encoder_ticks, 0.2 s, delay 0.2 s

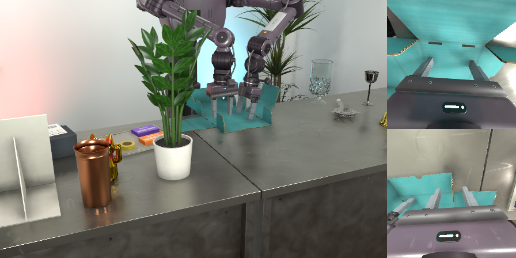R joints 92 12 -120 63 -65 18 -36, 568 -99 74, -5 2 -100, 0 -100 -2, 53. L joints 84 26 -116 91 -51 -2 64, 457 62 16, 0 -19 -98, 100 0 0, 90. Torso joints 870. Base. Camera 1971 -788 603, -87 35 -36, 38 92 -1
3095,2182,684,2763,1313,2249,1633,53,3003,2346,729,3088,1463,2031,2781,90,870,0,0,2048

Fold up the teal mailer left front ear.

3043,2154,661,2704,1340,2240,1618,0,2994,2345,725,3082,1472,2025,2778,90,870,0,0,2048
